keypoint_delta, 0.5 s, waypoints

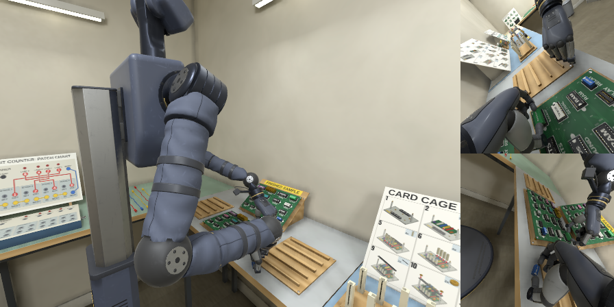R 81 504 627, 0 100 0, -10 0 100, 15, tips 17 26 106, 17 68 108, 7 44 74, -10 40 66, -22 39 59. L 145 484 816, 0 100 0, -61 0 79, 15, tips 17 -26 107, 17 -67 108, 7 -45 63, -10 -42 56, -22 -42 51. Base. Camera 506, 0 18 98, 100 0 0

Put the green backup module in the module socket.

R500503501499499508501499492t500505500i500493500m500500500r500500500l500500500 L499492501504500494495500505t501495498i501505498m500502509r500502507l501502507 B500500500
